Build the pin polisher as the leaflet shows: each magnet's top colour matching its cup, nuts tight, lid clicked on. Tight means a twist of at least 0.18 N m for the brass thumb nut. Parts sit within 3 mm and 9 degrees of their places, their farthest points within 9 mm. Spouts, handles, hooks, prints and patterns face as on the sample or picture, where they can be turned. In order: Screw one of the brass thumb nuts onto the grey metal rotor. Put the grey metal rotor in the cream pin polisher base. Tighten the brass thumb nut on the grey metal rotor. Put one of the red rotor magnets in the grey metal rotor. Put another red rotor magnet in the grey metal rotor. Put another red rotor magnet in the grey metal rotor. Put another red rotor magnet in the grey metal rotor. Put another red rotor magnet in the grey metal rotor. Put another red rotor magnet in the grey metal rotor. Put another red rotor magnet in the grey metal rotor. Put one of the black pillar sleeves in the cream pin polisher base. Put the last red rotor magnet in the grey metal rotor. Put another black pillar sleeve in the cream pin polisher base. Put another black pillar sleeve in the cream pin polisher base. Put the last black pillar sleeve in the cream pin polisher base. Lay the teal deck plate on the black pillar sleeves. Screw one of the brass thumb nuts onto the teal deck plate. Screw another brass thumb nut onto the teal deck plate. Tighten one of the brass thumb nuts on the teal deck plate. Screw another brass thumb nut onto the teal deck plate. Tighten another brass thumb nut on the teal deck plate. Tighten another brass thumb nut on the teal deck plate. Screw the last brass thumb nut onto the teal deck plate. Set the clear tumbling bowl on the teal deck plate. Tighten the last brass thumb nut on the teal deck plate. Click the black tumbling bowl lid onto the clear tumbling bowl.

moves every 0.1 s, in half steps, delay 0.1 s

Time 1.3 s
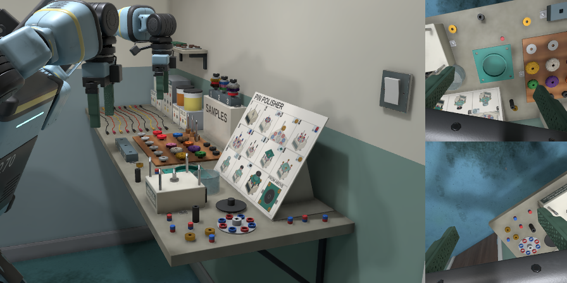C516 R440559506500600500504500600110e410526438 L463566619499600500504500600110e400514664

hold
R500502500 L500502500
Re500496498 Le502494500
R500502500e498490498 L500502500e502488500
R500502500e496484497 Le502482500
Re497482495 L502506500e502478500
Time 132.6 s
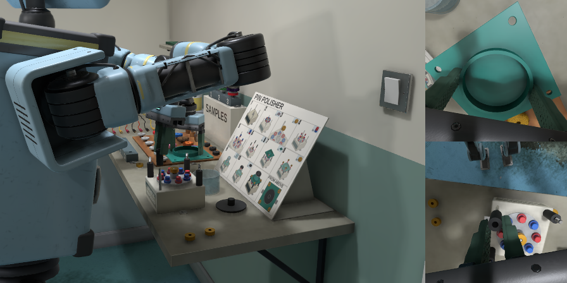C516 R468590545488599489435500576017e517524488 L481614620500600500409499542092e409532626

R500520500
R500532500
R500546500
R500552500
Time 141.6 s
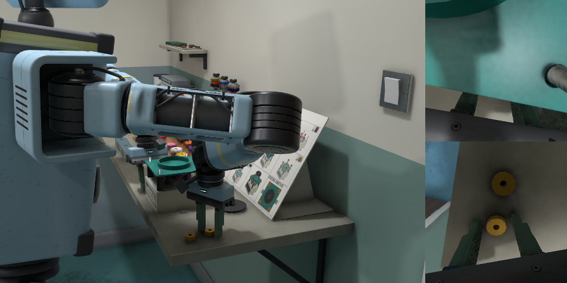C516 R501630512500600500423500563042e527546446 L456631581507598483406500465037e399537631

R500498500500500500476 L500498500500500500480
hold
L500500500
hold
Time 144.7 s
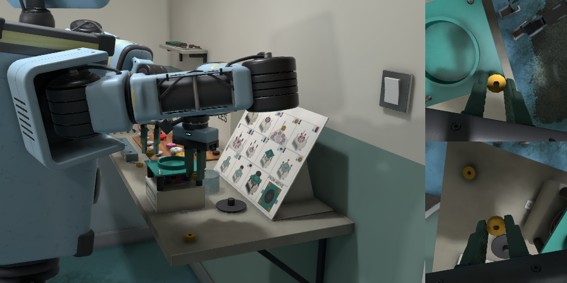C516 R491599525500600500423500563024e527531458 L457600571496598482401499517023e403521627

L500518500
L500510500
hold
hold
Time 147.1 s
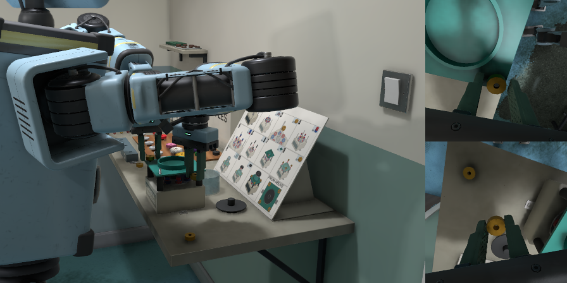C516 R491599525500600500423500563024e527531458 L457604571499600500408499462034e410516622

L500500500500548500484
L500500500500594500500e500506502
L500500500500612500500
L500500500500614500500e500506502
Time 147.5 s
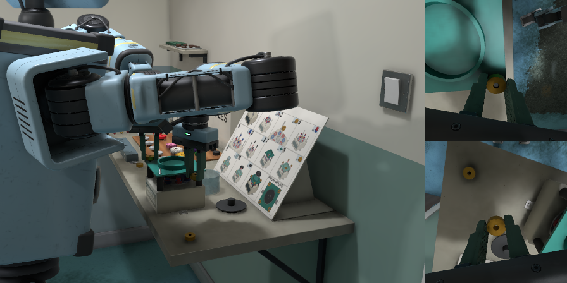C516 R491599525500600500423500563024e527531458 L457603571499600500400499506025e410517623

L500500500500614500500
L500500500500614500500
L500500500500614500500e500504502
L500500500500612500500
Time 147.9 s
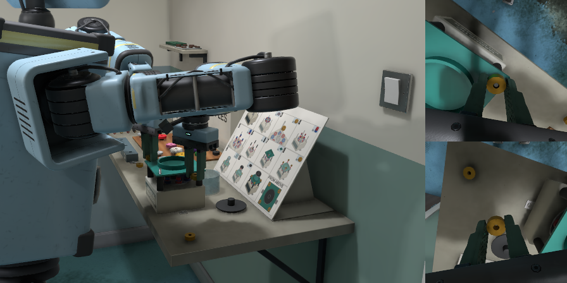C516 R491599525500600500423500563024e527531458 L457603571499600500439500579025e409519624

L500500500500612500500
L500500502500614500500e498504502
L500500502500614500500
L500500502500614500500
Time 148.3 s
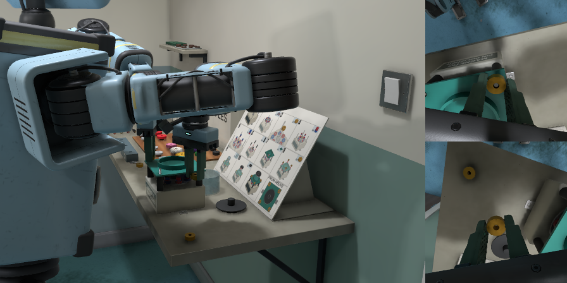C516 R491599525500600500423500563024e527531458 L457604571499600500520500598025e409520624

L500500502500614500500e500504500
L500500502500612500500
L500500502500612500500
L500500502502614500500e500504500
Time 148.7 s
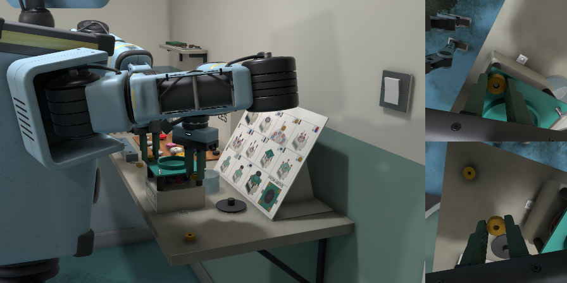C516 R491599525500600500423500563024e527531458 L457604570499600499587501550025e409521624

L500502502500614500500
L500502502500614500500e500500500
L500502502502614500500
L502502502500614500500
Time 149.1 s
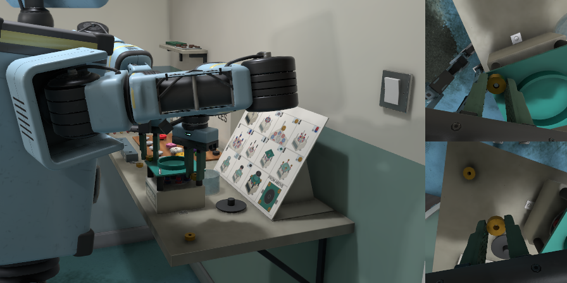C516 R491599525500600500423500563024e527531458 L457604570499600500594501467025e409522625

L502502502500612500500e500504502
L502502502500612500500
L502502502500614500500e500502500
L502502502500614498500
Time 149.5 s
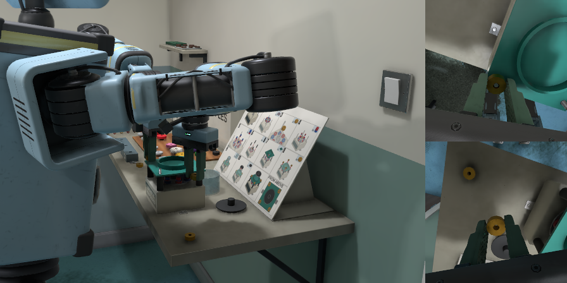C516 R491599525500600500423500563024e527531458 L457604570499600500537500407025e409523625

L502502502500614498500
L502502502500614500500e500502500
L502502502500612500500
L502502500500580500500
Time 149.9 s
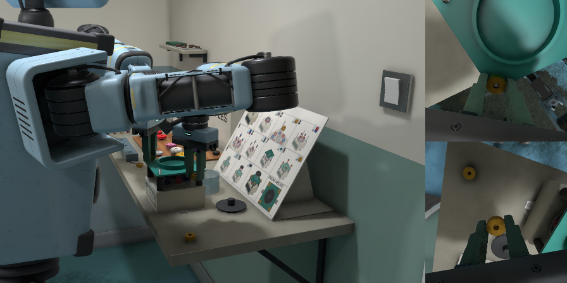C516 R491599525500600500423500563024e527531458 L457604571499600500455499411025e408524625

L502502500500534500500
hold
hold
L502502500500452500510e500494500
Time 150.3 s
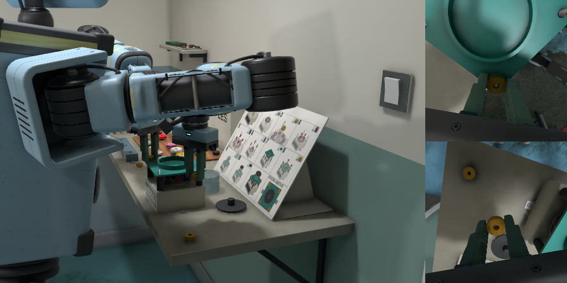C516 R491599525500600500423500563024e527531458 L457604571499600500433499425025e408525625

L502502500500404500507
L502502500500386500500
L500500500500386500500e500492498
L500498500500386498500
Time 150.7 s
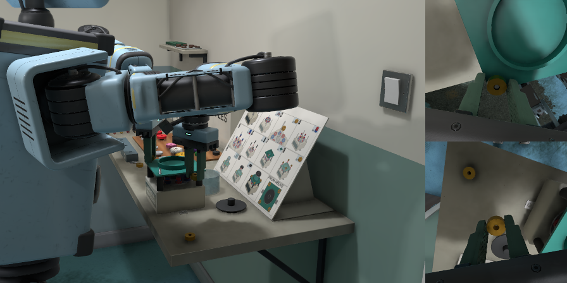C516 R491599525500600500423500563024e527531458 L457604571499600500494500400032e408525625

L500498500500386500500
L498500500500388500500e502496498
L500500500500388500500
L500500500500386500500e502494498
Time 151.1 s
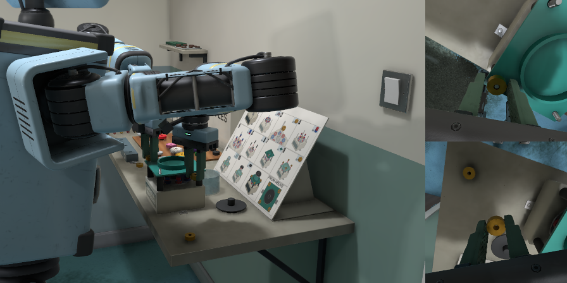C516 R491599525500600500423500563024e527531458 L457604571499600500571500430032e408523625

L500500500500386500500
L500500498500388500500
L500500500500386500500e503492496
L500500500500386500500
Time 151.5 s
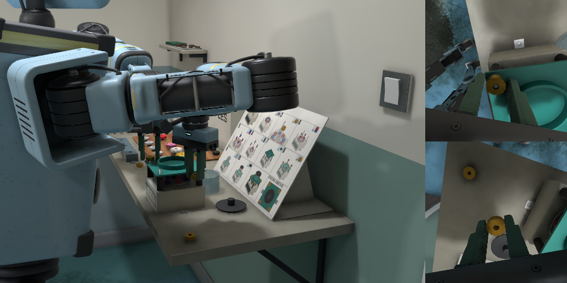C516 R491599525500600500423500563024e527531458 L457604571499600500600501508032e409523625

L500500500500386500500
L500500500500386500500e501494496
L500500500500388500500
L500500500500388500500
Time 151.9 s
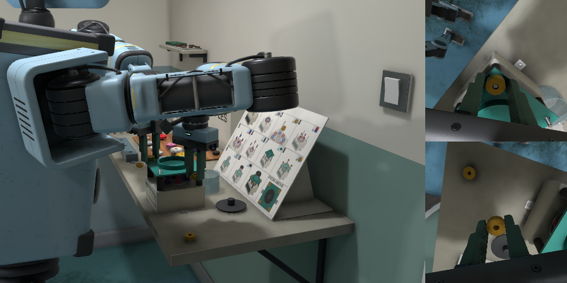C516 R491599525500600500423500563024e527531458 L457604571500600500560500580032e409521624

L498504500498386502500e502496498
L500500500500386500500
L500498500500386500500
L500498500500386500500e500492498
